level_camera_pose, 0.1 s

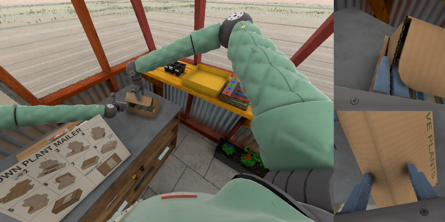R -184 519 612, 1 100 2, 34 -2 94, 57. L -291 579 639, 27 37 89, 96 -6 -26, 2. Base. Head -13 47. Camera 1480, 0 74 67, 100 0 0
R454630403501600502534498594057 L427645410527537589596494474002 B500500500 E500500

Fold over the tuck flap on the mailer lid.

R454630403501600504534496594056 L427645409528538588596492473000
